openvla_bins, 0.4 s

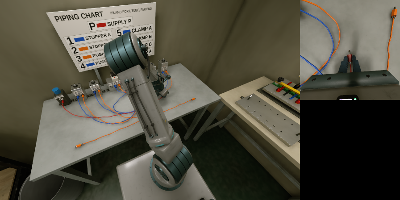R 99 -33 851, 32 39 86, 65 57 -50, 13. Base. Head -24 49. Camera 638, 0 -65 -76

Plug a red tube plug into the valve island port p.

113 109 98 129 120 119 0 128 128 128 128 128
